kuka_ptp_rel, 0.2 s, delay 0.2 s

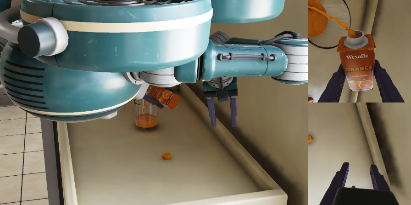R joints 88 60 -97 131 -115 78 -130, 336 -195 1157, 34 1 -94, 38 -92 13, 40. L joints 34 31 -39 94 -126 50 94, 473 64 1127, 57 -57 -60, 60 -22 77, 47. Torso joints 783. Camera -660 -596 1631, 79 49 -37, 52 -85 0

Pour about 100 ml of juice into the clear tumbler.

L: PTP_REL {A1 0.55, A2 -1.62, A3 1.69, A4 -1.59, A5 0.26, A6 1.58, A7 5.06}
L: GRIP(40.9)
